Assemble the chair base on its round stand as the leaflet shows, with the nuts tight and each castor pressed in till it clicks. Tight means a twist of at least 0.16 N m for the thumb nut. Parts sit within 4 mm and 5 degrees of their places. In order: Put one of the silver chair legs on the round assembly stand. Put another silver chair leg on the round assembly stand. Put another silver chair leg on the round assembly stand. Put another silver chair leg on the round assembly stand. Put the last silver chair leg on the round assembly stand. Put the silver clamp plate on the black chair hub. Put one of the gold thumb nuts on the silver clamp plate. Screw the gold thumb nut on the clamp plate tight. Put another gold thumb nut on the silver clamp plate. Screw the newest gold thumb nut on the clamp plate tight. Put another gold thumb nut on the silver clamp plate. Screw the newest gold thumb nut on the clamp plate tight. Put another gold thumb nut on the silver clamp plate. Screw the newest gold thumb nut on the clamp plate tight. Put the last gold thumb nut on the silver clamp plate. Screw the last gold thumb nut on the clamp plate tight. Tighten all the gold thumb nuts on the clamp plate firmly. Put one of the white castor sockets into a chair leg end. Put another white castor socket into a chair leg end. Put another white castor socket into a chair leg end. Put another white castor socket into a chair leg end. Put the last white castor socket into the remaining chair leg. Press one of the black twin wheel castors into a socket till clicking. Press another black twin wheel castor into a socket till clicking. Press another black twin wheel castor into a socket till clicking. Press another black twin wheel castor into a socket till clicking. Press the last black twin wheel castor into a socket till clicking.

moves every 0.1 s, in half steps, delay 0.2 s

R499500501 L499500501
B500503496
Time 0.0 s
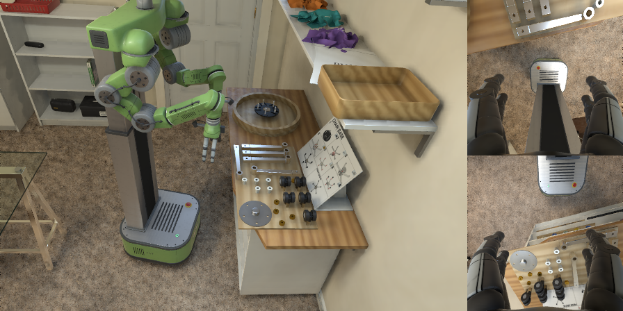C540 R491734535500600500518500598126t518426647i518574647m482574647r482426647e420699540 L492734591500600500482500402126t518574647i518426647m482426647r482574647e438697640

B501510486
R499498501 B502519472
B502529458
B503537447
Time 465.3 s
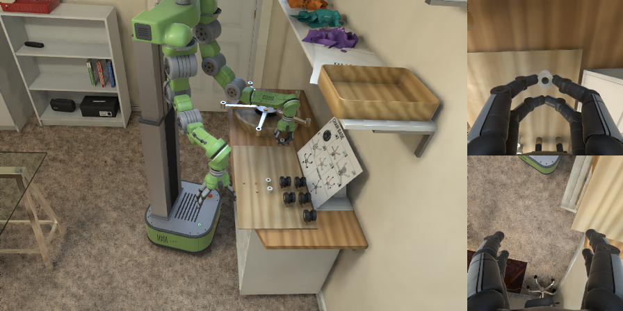C540 R502746473499600500594500534126t518426647i518574647m482574647r482426647e468701540 L588773607500600500600500501018t519517646i518483646m482495641r482505641e518714640

hold
hold
hold
hold
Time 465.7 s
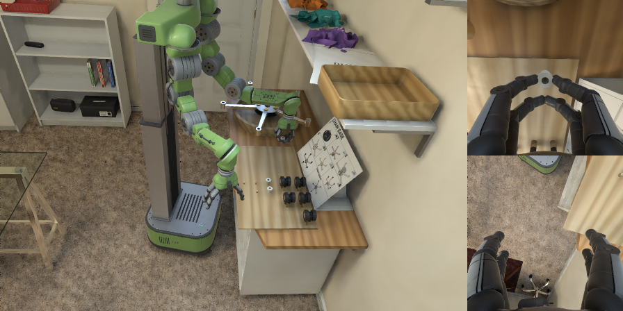C540 R506746473500600500593500536126t518426647i518574647m482574647r482426647e471701540 L589773609500600500600500503018t519517646i518483646m482495641r482505641e518714640

hold
hold
L499476501
L496450510500498500500
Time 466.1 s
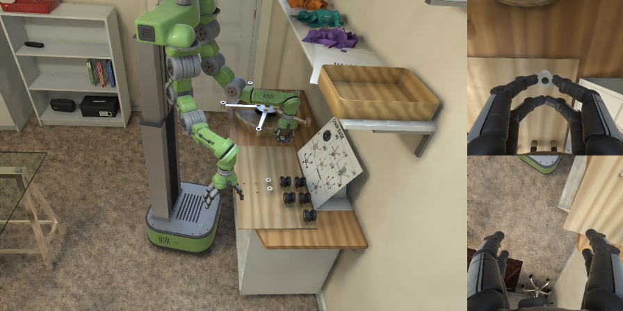C540 R506746473500600500593500536126t518426647i518574647m482574647r482426647e471701539 L589773609500600500600500503018t519517646i518483646m482495641r482505641e518714640

L491440544500490500500
L483444581499480501500
L479464605499474501500
L477486618501472501500
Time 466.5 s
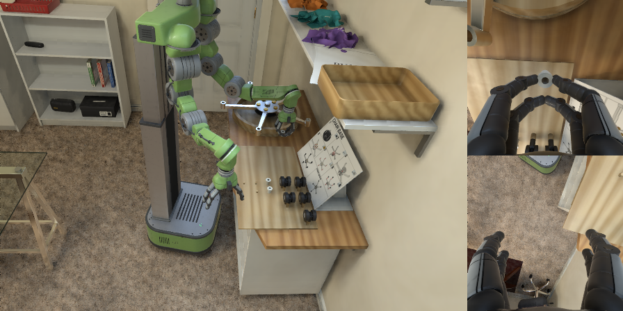C540 R506747473500600500593500536126t518426647i518574647m482574647r482426647e470701540 L587761618501600499599499511018t519517646i518483646m482495641r482505641e515713644

L475498623501468501500
L475500623501466501500
L473500622501466501500
L473498622503466503500
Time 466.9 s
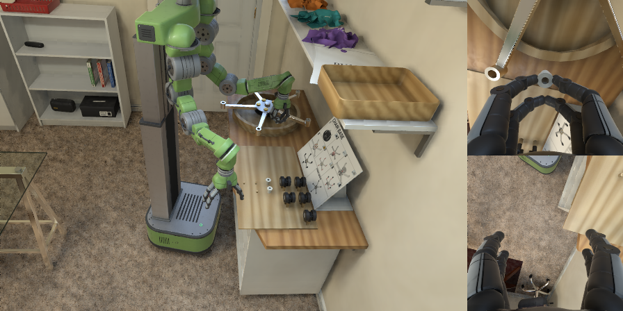C540 R506746473500600500593500536126t518426647i518574647m482574647r482426647e471701539 L582759643501600499594499533018t519517646i518483646m482495641r482505641e507716654

L470498622503464503500
L470498622501462501500
L473498625501462501500
L475498623501462501500
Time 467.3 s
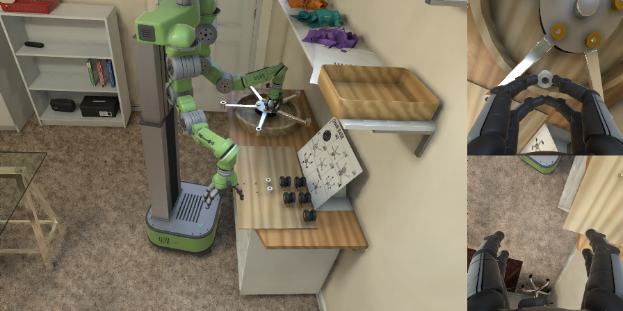C540 R506746473500600500593500536126t518426647i518574647m482574647r482426647e471701539 L576758669501600499582500557018t519517646i518483646m482495641r482505641e502717661

L476500622501462501500
L476500622501462501500
L476498622501462501500
L476498622501464501500
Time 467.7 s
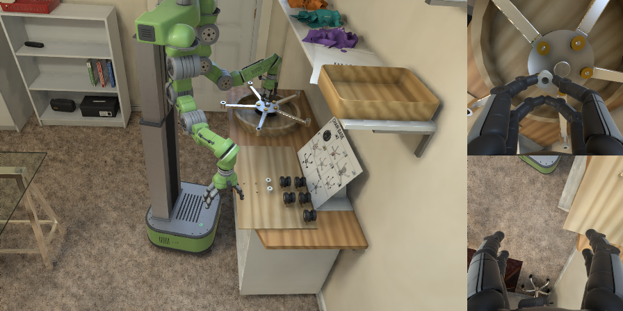C540 R506746473500600500593500536126t518426647i518574647m482574647r482426647e471701539 L571758695500600499563500578018t519517646i518483646m482495641r482505641e502716669

L477498623503466500500
L476498622503466500500
L475496621501468501500
L472496621500470500500
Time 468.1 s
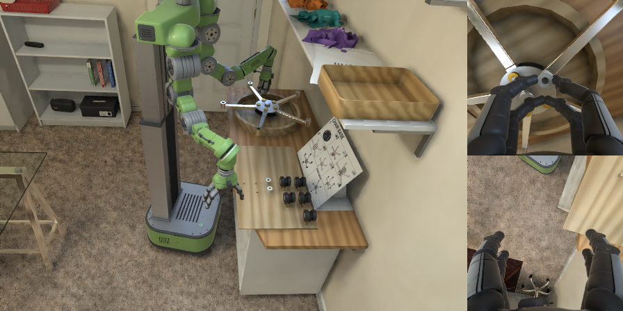C540 R506746473500600500593500536126t518426647i518574647m482574647r482426647e471701539 L567758722500600499540501592018t519517646i518483646m482495641r482505641e505714679

L469498621503472500500
L467498619503472500500
L469500615503474500500
L472504604503476500500
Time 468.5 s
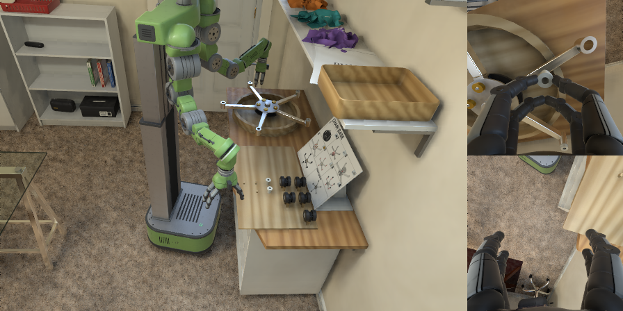C540 R506746474500600500593500536126t518426647i518574647m482574647r482426647e471701539 L561757748500600499519501598018t519517646i518483646m482495641r482505641e509709693

L478514574503482500500
L486522543501490499500
L493518518
L496506504503498500500
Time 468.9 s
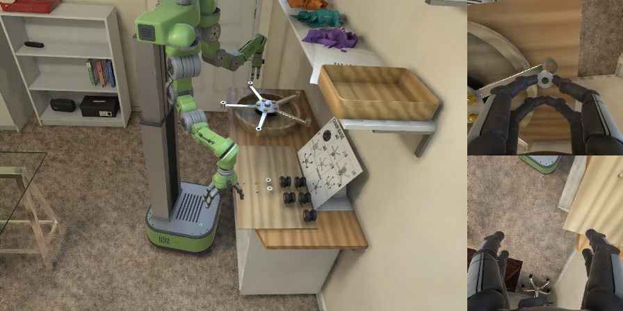C540 R506746474500600500593500536126t518426647i518574647m482574647r482426647e471701539 L556761765500600499506501600018t519517646i518483646m482495641r482505641e510705704

hold
hold
L499498499501500499500
hold
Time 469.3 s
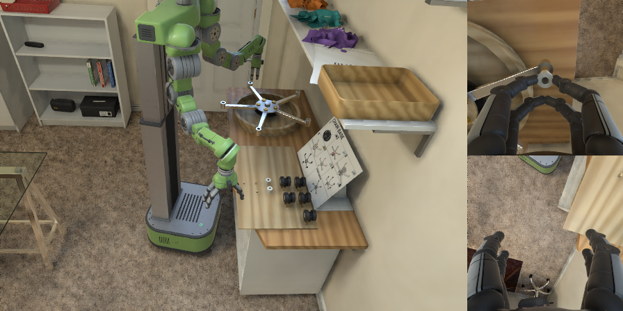C540 R506746474500600500593500536126t518426647i518574647m482574647r482426647e471701539 L556762765500600500505500600018t519517646i518483646m482495641r482505641e510705704

hold
Li499527488
hold
L497498497
L497498494
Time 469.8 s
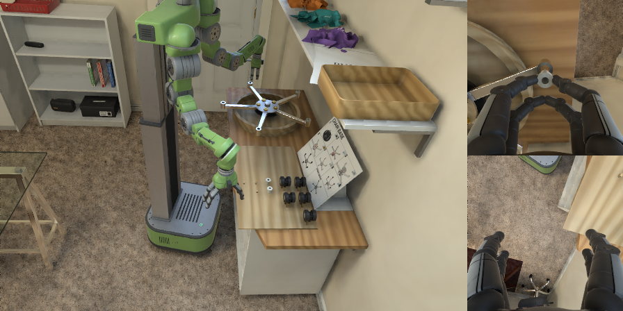C540 R506746474500600500593500536126t518426647i518574647m482574647r482426647e471701539 L556762765500600500505500600018t519516646i518483646m482495641r482505641e510705704

hold
hold
hold
L494502500
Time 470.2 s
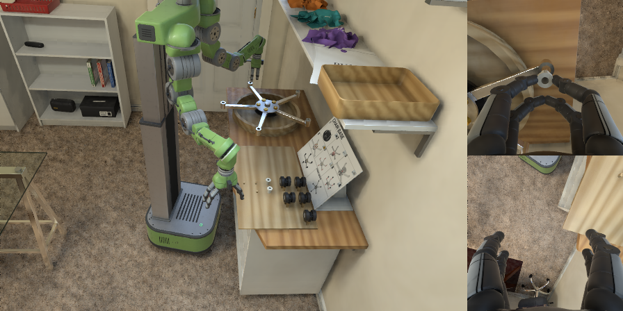C540 R506746474500600500593500536126t518426647i518574647m482574647r482426647e471701539 L556762765500600500505500600018t519516646i518483646m482495641r482505641e510706703

L490504502
L492504500
L494500500
hold
hold
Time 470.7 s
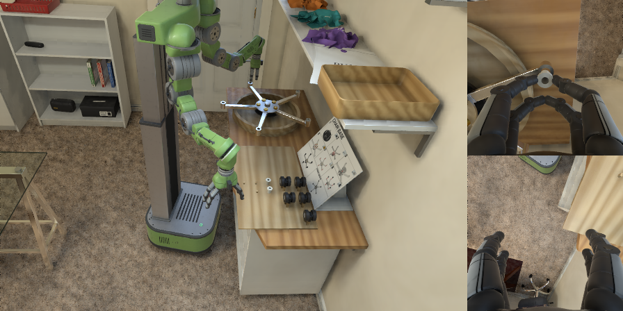C540 R506746474500600500593500536126t518426647i518574647m482574647r482426647e471701539 L555763765500600500505500600018t519516646i518483646m482495641r482505641e509706703

hold
L497502500
L496504499
L496506499501500501500
L499506499504500501500
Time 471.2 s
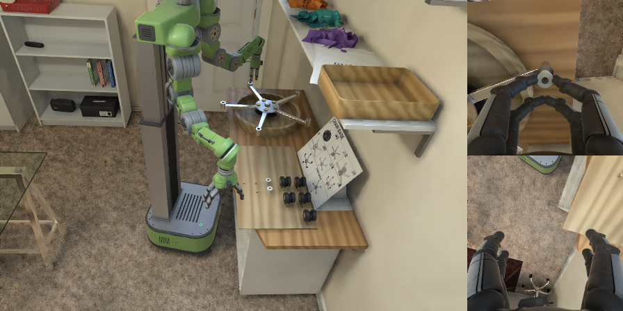C540 R506746474500600500593500536126t518426647i518574647m482574647r482426647e471701539 L555763765500600500505500600018t519516646i518483646m482495641r482505641e509706703

L496504496508500494500
L493500496508500489500
L492498500496500487500
L494498506483500492500
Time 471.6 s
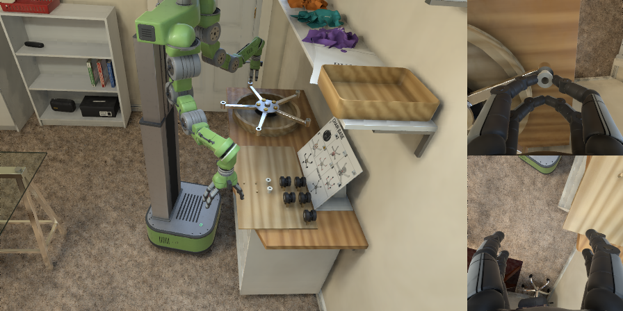C540 R506746474500600500593500536126t518426647i518574647m482574647r482426647e471701539 L554765765502600504505496600018t519516646i518483646m482495641r482505641e506710700

L500502508480500503500
L506504506485500516500
L507502501497502520500
L506500494510502518500
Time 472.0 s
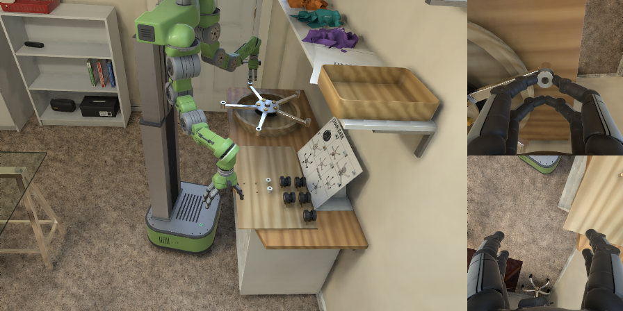C540 R506746474500600500593500536126t518426647i518574647m482574647r482426647e471701539 L554765766504600494505506600018t519516646i518482646m482495641r482505641e510704707

L500500489520500508500
L496496487523500497500
L491496494511500489500
L492498500498500484500
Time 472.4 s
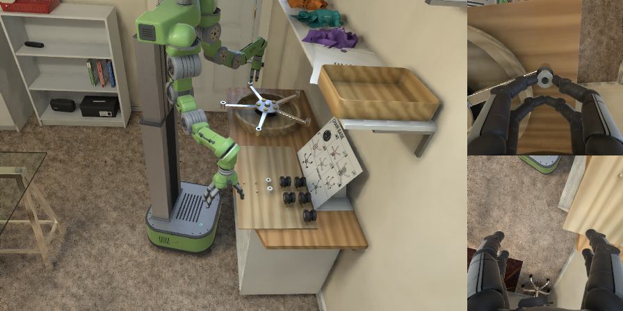C540 R506746474500600500593500536126t518426647i518574647m482574647r482426647e471701539 L555765765495600504506496600018t519516646i518483646m482495641r482505641e510707702

L494502503491500492500
L499502504492500500500
L501500501494500503500
hold
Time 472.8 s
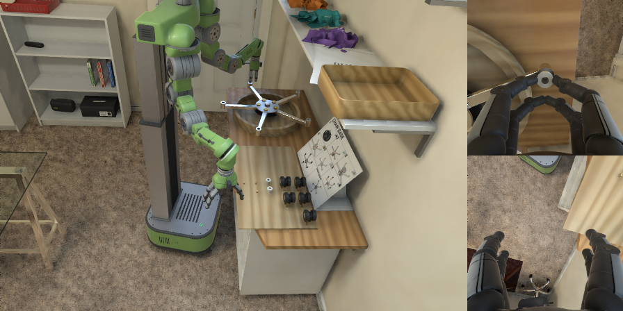C540 R506746474500600500593500536126t518426647i518574647m482574647r482426647e471701539 L554766765501600501505499600018t519516646i518482646m482495641r482505641e508707703

L497498497
hold
hold
hold
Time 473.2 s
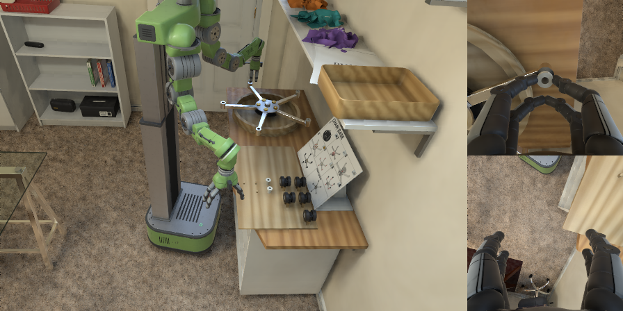C540 R506746474500600500593500536126t518426647i518574647m482574647r482426647e471701539 L554766765500600500505500600018t519516646i518482646m482495641r482505641e509707703

L500506500
L500512500
L499512499
L496508499
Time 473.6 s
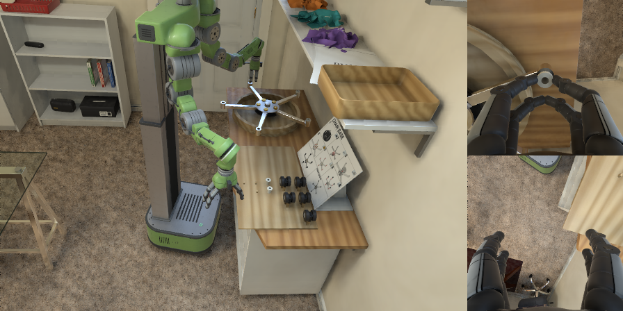C540 R506746474500600500593500536126t518426647i518574647m482574647r482426647e471701539 L554767765500600500505500600018t519516646i518482646m482495641r482505641e509707703

hold
hold
hold
Lt500485494i499521491m500511495r500489495
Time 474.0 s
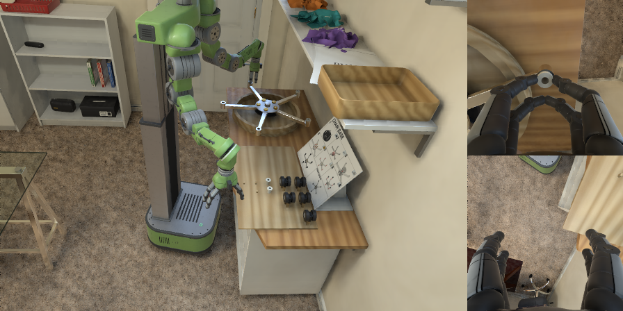C540 R506746474500600500593500536126t518426647i518574647m482574647r482426647e471701539 L554769765500600500505500600018t519516646i518483646m482495641r482505641e509707703

L499498499t500495499i500508498m500504499r500496499
Lt500501500i500499500m500499500r500501500
L499496499t500501500
Lt500501499i500498499m500498499r500502499
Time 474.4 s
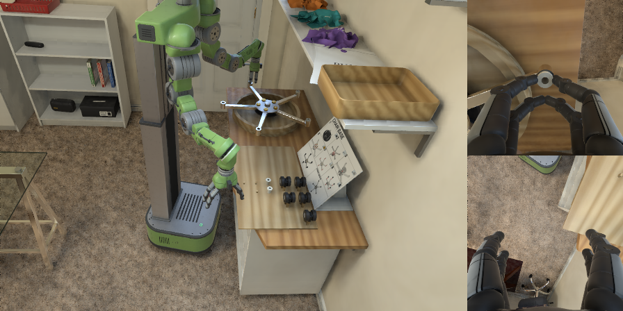C540 R506746474500600500593500536126t518426647i518574647m482574647r482426647e471701539 L554769765500600500505500600019t519518647i518482646m482494642r482506642e509707703

L497492500t500502500i500498500m500498500r500502500
L497478500t500505500i500495500m500492502r500508502
L499462499t500508500i500493500m500486503r500514503
L499456499t500506500i500495500m500486504r500514504
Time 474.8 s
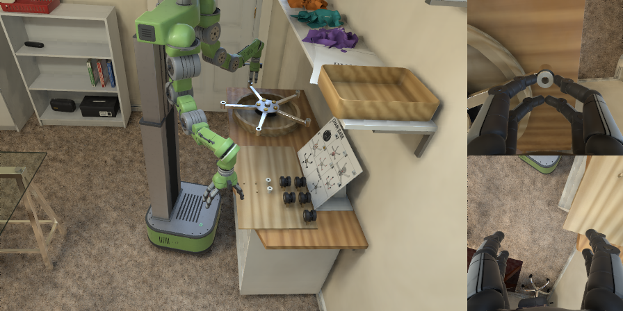C540 R506746474500600500593500536126t518426647i518574647m482574647r482426647e471701539 L554766765500600500505500600026t519521647i518479646m482490642r482509642e509707703

L499458499m500489503r500511503
L499474499m500493502r500507502
L499490499r500504501
hold
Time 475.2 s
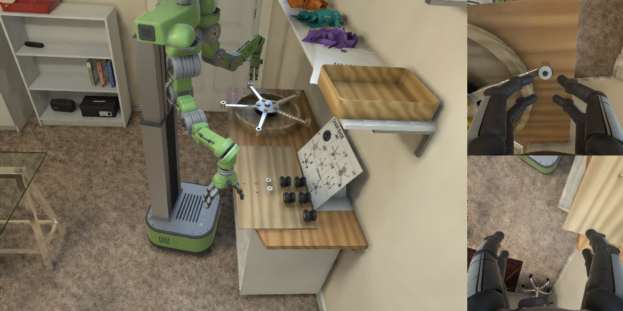C540 R506746474500600500593500536126t518426647i518574647m482574647r482426647e471701539 L554759765500600500505500600036t519526647i518474646m482477646r482523646e509705703

hold
L497498500m500499500r500501500
B501495500
B503485500
L499496496500500500500 B506474500
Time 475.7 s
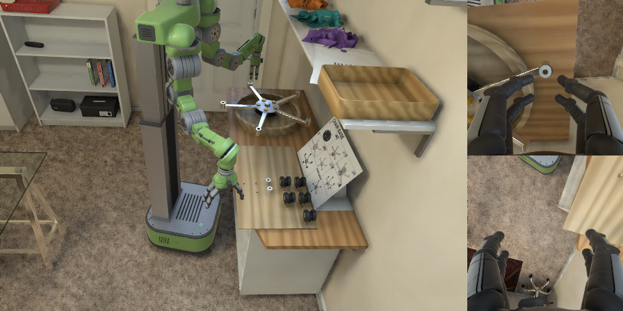C540 R506746474500600500593500536126t518426647i518574647m482574647r482426647e471701539 L554759765500600500505500600037t519527647i518474646m482474646r482526647e509705703

B508464500
B510456500
B511448500
B512443501
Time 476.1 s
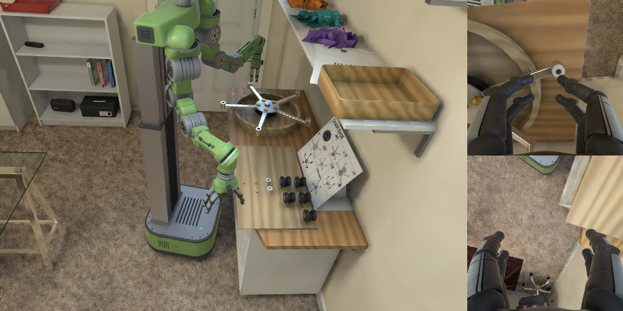C540 R506746461500600500593500536126t518426647i518574647m482574647r482426647e471701523 L555759753500600499505501600037t519527647i518474646m482474646r482526647e510705688

B513439501
B514436500
B514436500
B514437500
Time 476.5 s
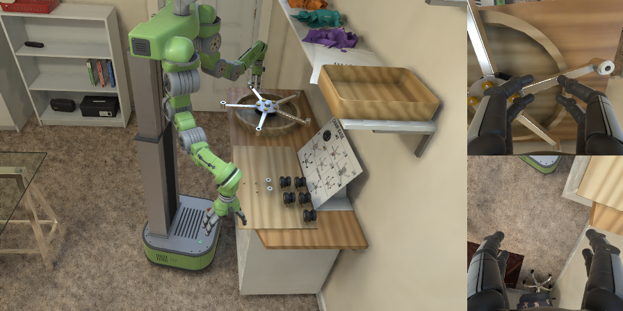C540 R508746435500600500593500536126t518426647i518574647m482574647r482426647e472701497 L556758727500600499505501600037t519527647i518474646m482474646r482526647e511705661

B513440500
B512445500
B510452501
B509459501
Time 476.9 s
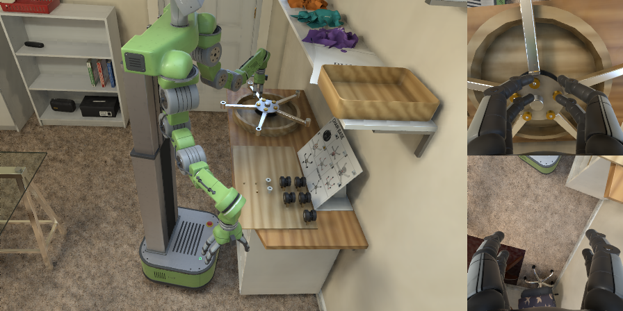C540 R509747406500600500593500536126t518426647i518574647m482574647r482426647e473701470 L557758698500600500505500600037t519527647i518474646m482474646r482526647e512705634

B507468500
B504479500
B502490500
hold
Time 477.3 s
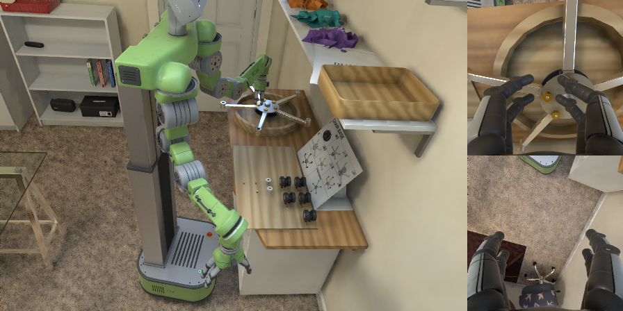C540 R509747389500600501593500536126t518426647i518574647m482574647r482426647e474701455 L557758681500600500505500600037t519527647i518474646m482474646r482526647e512705620

hold
hold
hold
hold
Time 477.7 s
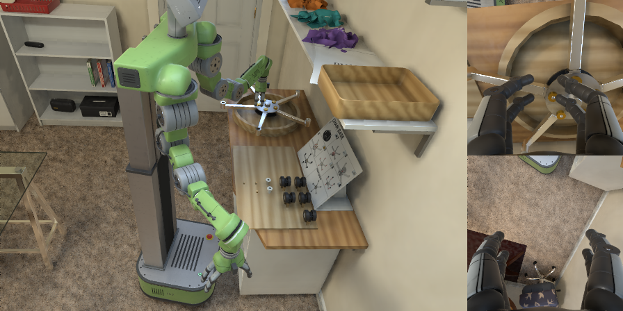C540 R510746389500600500593500536126t518426647i518574647m482574647r482426647e474701455 L557759681500600499505501600037t519527647i518474646m482474646r482526647e512705619

L498494490500502500500
L502498472501514499500
L509502448501528499500
L517504416500546500500
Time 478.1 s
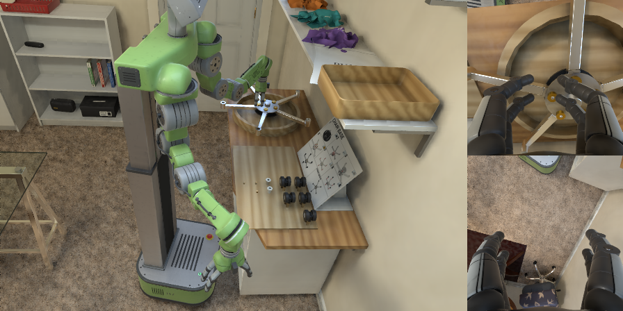C540 R510746389500600500593500536126t518426647i518574647m482574647r482426647e474701455 L557758680500600500507500600037t519527647i518474646m482474646r482526647e512706617

L523504391500560500500
L525506377500566500500
L524504372500568500500
L521504372499572501500
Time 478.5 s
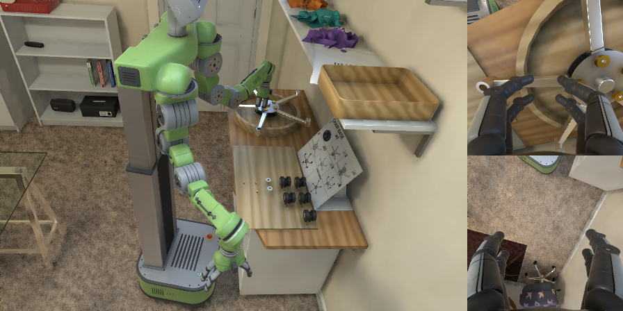C540 R510746389500600500593500536126t518426647i518574647m482574647r482426647e474701455 L562759660500600501543499590037t519527647i518474646m482474646r482526647e509712603

L517506374499574501500
L511508374499578501500
L506508374497582500500
L501508373497586500500
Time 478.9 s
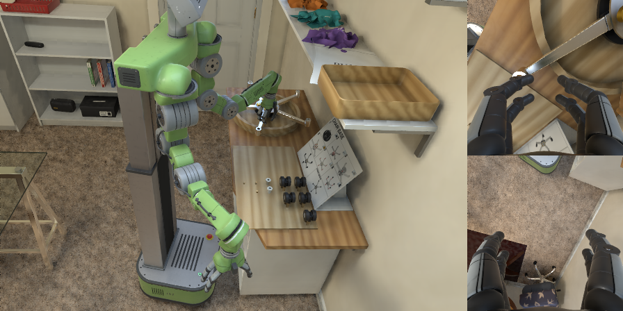C540 R510746389500600500593500536126t518426647i518574647m482574647r482426647e474701455 L567761632500600502584499555037t519527647i518474646m482474646r482526647e503716588

L499508373499588501500
L494508374499592501500
L491510374497594500500
L489510380497596500500
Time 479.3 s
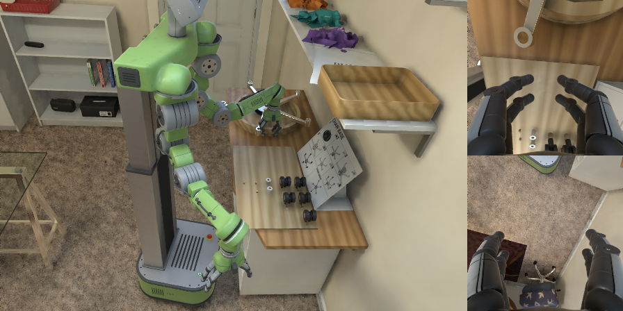C540 R510746389500600500593500536126t518426647i518574647m482574647r482426647e474701455 L567762605500600502600500493037t519527647i518474646m482474646r482526647e495717578

L486508383499596501500
L485508384497596503500
L485510387496598501500
L485508390497596500500
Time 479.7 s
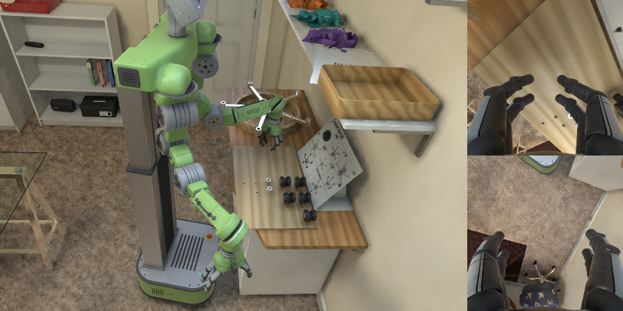C540 R510746389500600500593500536126t518426647i518574647m482574647r482426647e474701455 L565764578500600502570501429037t519527647i518474646m482474646r482526647e489716574

L482510393497596500500
L483516400497590500500
L485524410497580500500
L489534439497556500500
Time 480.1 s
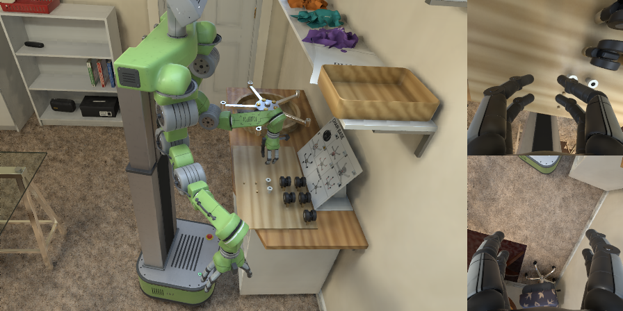C540 R510746389500600500593500536126t518426647i518574647m482574647r482426647e474701455 L561766555500600501505501400037t519527647i518474646m482474646r482526647e487715572

L494542469497532500500
L497530486
hold
L499500501
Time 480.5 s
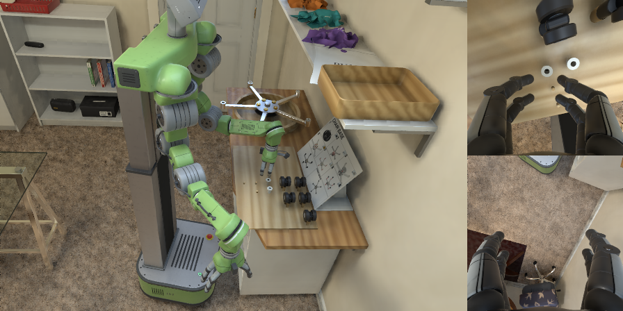C540 R510746388500600500593500536126t518426647i518574647m482574647r482426647e474701455 L560774543500600501469501405037t519527647i518474646m482474646r482526647e488717570

L497500503500500500500
L499500501
hold
hold
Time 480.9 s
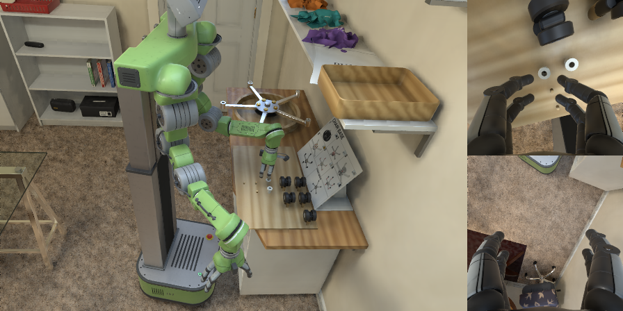C540 R509746389500600500593500536126t518426647i518574647m482574647r482426647e474701455 L559774543500600501469501405037t519527647i518474646m482474646r482526647e488717570

hold
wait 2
L499500504
L499500507
hold
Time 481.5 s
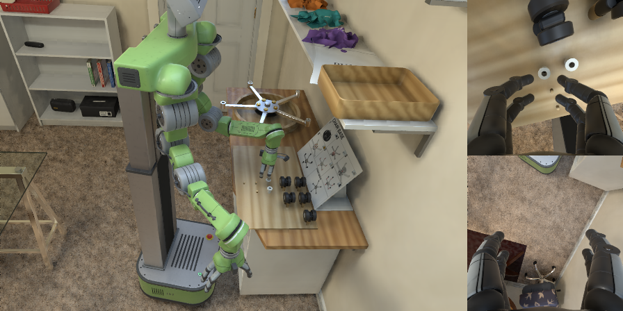C540 R510746389500600500593500536126t518426647i518574647m482574647r482426647e474701455 L560775543500600501469501405037t519527647i518474646m482474646r482526647e488717570

hold
hold
L497514503
L496530504497502500500
L496536504
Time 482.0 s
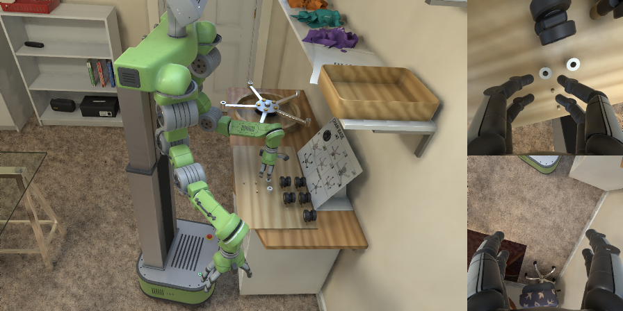C540 R510746389500600500593500536126t518426647i518574647m482574647r482426647e474701455 L560775543500600501469501405037t519527647i518474646m482474646r482526647e488717571

L497534503
L497528503
L497520503
L499512501
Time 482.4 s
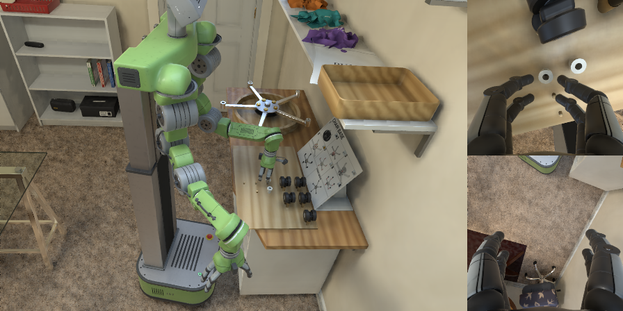C540 R510746389500600500593500536126t518426647i518574647m482574647r482426647e474701455 L559783544500600500468500405037t519527647i518474646m482474646r482526647e487719571

hold
L499500501
hold
hold
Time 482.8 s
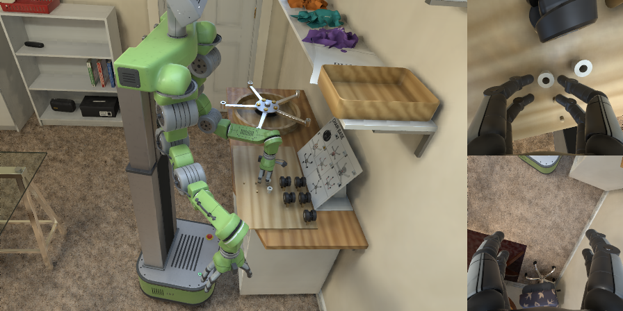C540 R510746389500600500593500536126t518426647i518574647m482574647r482426647e474701455 L559785544500600500468500405037t519527647i518474646m482474646r482526647e487720571

Lt500495500i500505500m500505500r500495500
Lt500489500i500511500m500511500r500489500
Lt500488500i500511500m500511500r500488500
Lt500495500i500505500m500505500r500495500
Lt500495498i500508497m500507497r500493497
Lt500488494i500519492m500516493r500484493
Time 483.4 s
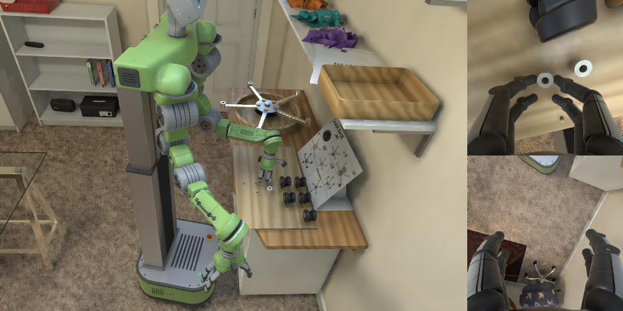C540 R510746389500600500593500536126t518426647i518574647m482574647r482426647e474701455 L559785544500600500468500405021t519518647i518481647m482484646r482516647e487720571

Lt500481491i500528487m500524488r500476488
Li500526487m500519490r500481490
Lt500480492i500528487m500515493r500485493
hold
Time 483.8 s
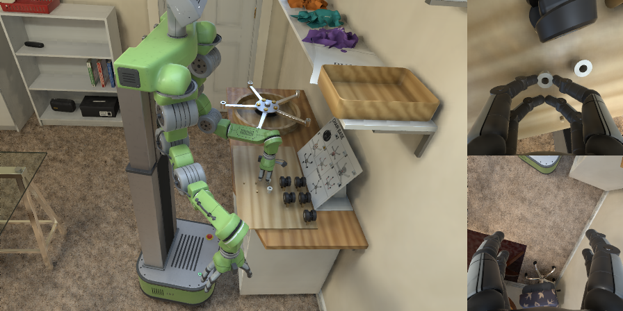C540 R510746389500600500593500536126t518426647i518574647m482574647r482426647e474701455 L559785544500600500468500405018t519517646i518483646m482494642r482505642e487720571

hold
L499496501
L499492501
L499488501501500501500
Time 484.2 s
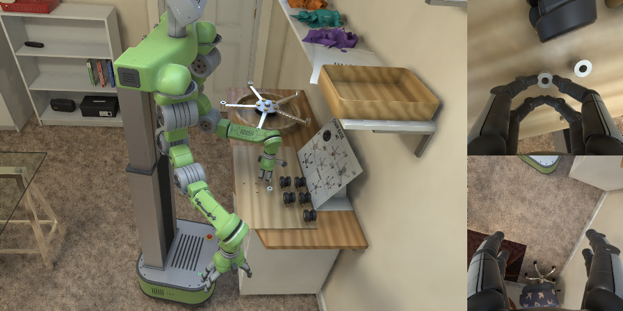C540 R510746388500600500593500536126t518426647i518574647m482574647r482426647e474701455 L559785544500600500468500405018t519517646i518483646m482495642r482505642e487720571

L499480501
L499464501
L502448510500496500500
L510444547500478500500
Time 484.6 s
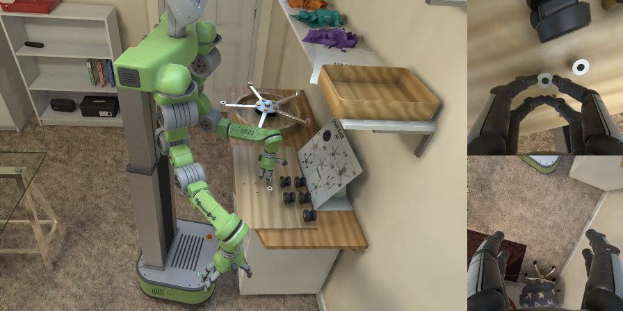C540 R510746389500600500593500536126t518426647i518574647m482574647r482426647e474701455 L559781543500600500468500405018t519517646i518483646m482495642r482505642e487718571

L521450587500458500500
L523462614500446500500
L523472626500442500500
L514476629501440501500
